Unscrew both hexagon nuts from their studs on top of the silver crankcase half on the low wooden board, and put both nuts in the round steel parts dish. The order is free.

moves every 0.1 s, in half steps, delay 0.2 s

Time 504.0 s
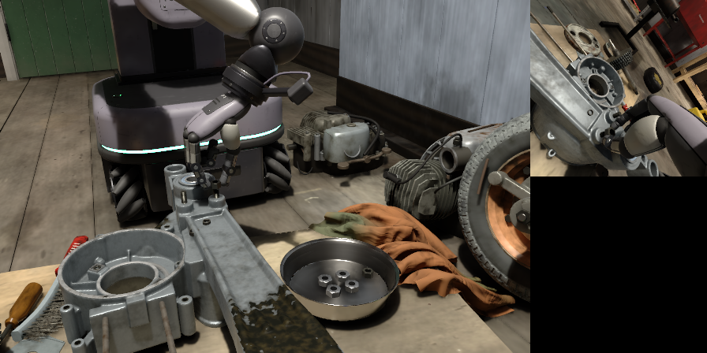C523 R483562393500600501409500458004t513528604i513551605m505537562r491534556e443479428

R499498501500352500500t500507498m500500497e412446488
R499498501500350500500i501494498r500500498
R499498501500350500500m500500497r500500498
R499498501500350500500
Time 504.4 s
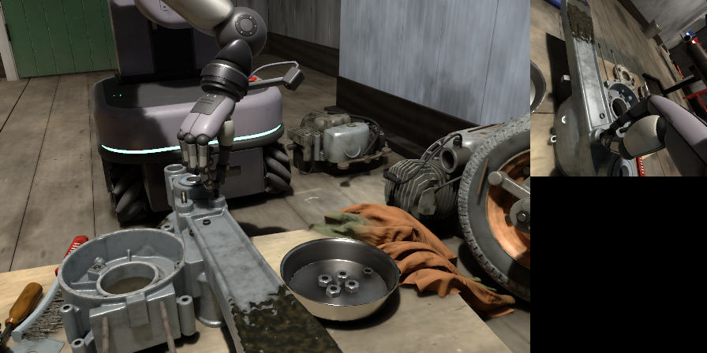C523 R483562393500600500464500407003t513527604i513549605m505537558r491534553e431470426

R500498500500352500500t499507498m500500497r500500498
R499498499500352500500
R499498499499350499500
R500498497499350499500t499505499r500501499
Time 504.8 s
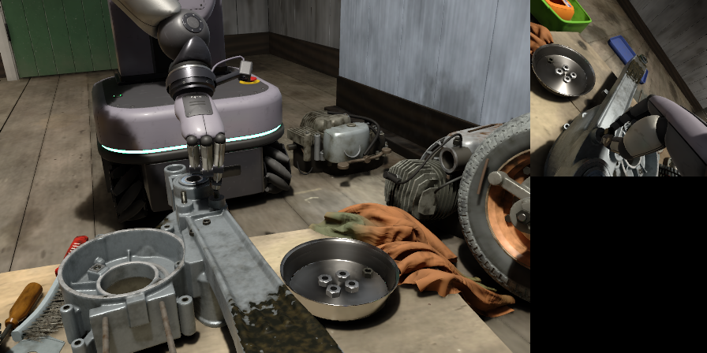C523 R483562393500600500544501410003t514528604i513550605m506537555r491534550e418465427

R500498497499350499500
R501496496500350500500
R501496499501350501500e569542494
R501498499501354501500t499507498m500501500r500501499
